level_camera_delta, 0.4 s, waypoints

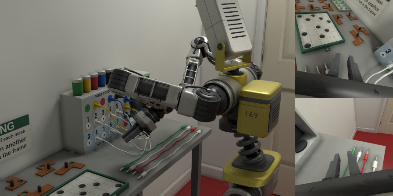R 156 624 1764, -2 57 82, 100 4 0, 19. L -88 627 1426, -76 57 -30, -38 -2 93, 19. Base. Camera 756, 0 31 95, 100 0 0

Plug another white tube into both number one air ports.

R547557543498557496500 L528552477498445498500
